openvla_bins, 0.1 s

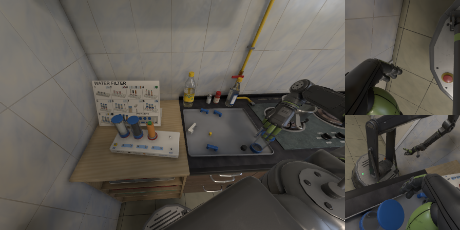R 476 86 562, 0 71 70, -77 45 -45, 75, tips 15 2 124, 24 92 126, 6 92 126, -10 40 66, -22 39 60. L -236 803 543, 54 84 1, 69 -43 -58, 96, tips 15 12 123, 21 -106 124, 4 -106 125, -13 -107 122, -28 -104 102. Base. Head -25 45. Camera 1439, 0 -71 -71

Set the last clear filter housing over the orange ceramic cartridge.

129 132 131 126 129 127 199 128 128 128 128 128 128 128 128 128 128 128 128 128 128 128 128 128 128 128 128 128 255 128 128 128 128 128 128 128 128 128 128 128 128 128 128 128 128 128 128 128 128
